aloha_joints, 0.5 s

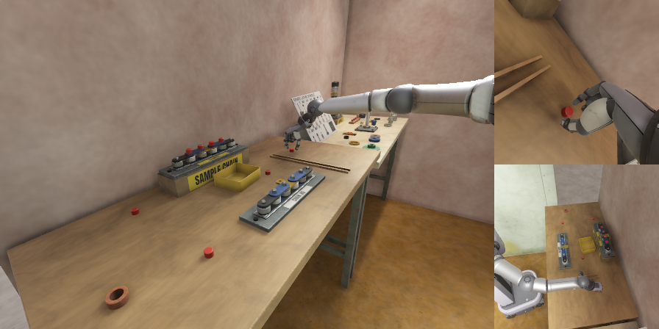R joints 83 59 88 47 -89 -44 3, 610 -490 23, 0 0 -100, 97 -26 0, 19, tips 12 17 104, 12 61 105, 6 36 62, -8 34 56. Torso joints 708. Base. Camera 376 466 340, 41 -83 -38, -91 -42 -6
[1.441, 1.034, 1.543, 0.816, -1.560, -0.775, 0.057, 0.23, 0.012, 0.017, 0.104, 0.012, 0.061, 0.105, 0.006, 0.036, 0.062, -0.008, 0.034, 0.056, 0.708, 0.000, 0.000, 0.000]

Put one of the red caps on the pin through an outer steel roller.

[1.426, 1.023, 1.541, 0.796, -1.546, -0.759, 0.044, 0.11, 0.012, 0.024, 0.104, 0.013, 0.053, 0.105, 0.006, 0.036, 0.061, -0.008, 0.034, 0.056, 0.708, 0.000, 0.000, 0.000]
